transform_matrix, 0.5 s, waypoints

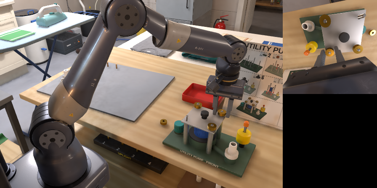R 454 -356 131, 0 -1 -100, -13 99 -1, 32. Base. Camera -275 -528 651, 70 47 -53, 54 -84 -4
matrix: -0.991 -0.133 0.002 0.454 -0.133 0.991 -0.008 -0.356 -0.001 -0.008 -1.000 0.131; gripper: 0.032
base: 0.000 0.000 0.000

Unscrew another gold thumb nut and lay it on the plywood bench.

matrix: -0.999 0.032 0.000 0.454 0.032 0.999 -0.008 -0.357 0.000 -0.008 -1.000 0.131; gripper: 0.000
